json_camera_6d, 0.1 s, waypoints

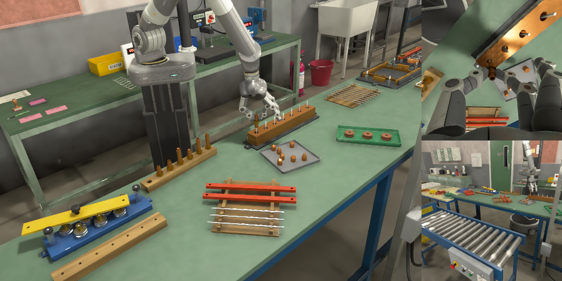R 196 -105 1480, 16 86 49, 98 -9 -16, 8, tips 0 -17 175, 30 94 176, 0 14 177, -30 95 177. Base. Camera 801, -9 -86 -50
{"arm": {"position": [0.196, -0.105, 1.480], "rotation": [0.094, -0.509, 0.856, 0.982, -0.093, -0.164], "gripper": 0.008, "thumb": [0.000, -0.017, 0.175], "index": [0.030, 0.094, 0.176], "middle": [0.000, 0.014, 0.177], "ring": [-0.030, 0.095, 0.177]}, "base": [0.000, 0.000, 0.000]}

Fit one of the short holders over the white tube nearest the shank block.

{"arm": {"position": [0.196, -0.087, 1.489], "rotation": [0.094, -0.508, 0.856, 0.982, -0.095, -0.164], "gripper": 0.000, "thumb": [0.000, 0.006, 0.164], "index": [0.030, 0.094, 0.176], "middle": [0.000, -0.023, 0.156], "ring": [-0.030, 0.095, 0.177]}, "base": [0.000, 0.000, 0.001]}
